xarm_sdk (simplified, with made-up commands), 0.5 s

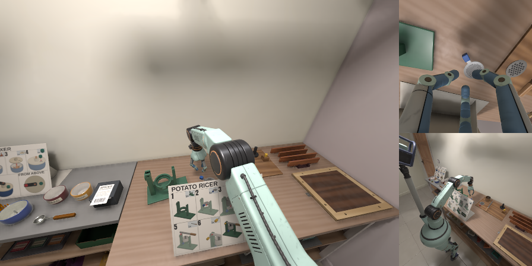R 636 89 111, -7 -12 -99, -8 -99 13, 30, tips 0 -23 147, 20 11 147, -20 11 147. Base. Camera 57 195 731, 84 -14 -53, -17 -99 0
arm.set_servo_cartesian([635.6, 88.8, 110.9, 172.7, 3.2, -5.3])
arm.set_gripper_position(180)
arm.move_thumb(0.0, -22.9, 146.8)
arm.move_index(20.0, 11.5, 146.6)
arm.move_middle(-20.0, 11.5, 146.6)
base.move(0.0, 0.0, 0.0)

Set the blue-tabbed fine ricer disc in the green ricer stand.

arm.set_servo_cartesian([645.9, 83.6, 58.3, 168.5, 0.7, -33.7])
arm.move_thumb(0.0, -23.0, 146.8)
arm.move_index(20.2, 11.1, 146.6)
arm.move_middle(-20.2, 11.1, 146.6)
base.move(0.0, 0.1, 0.0)
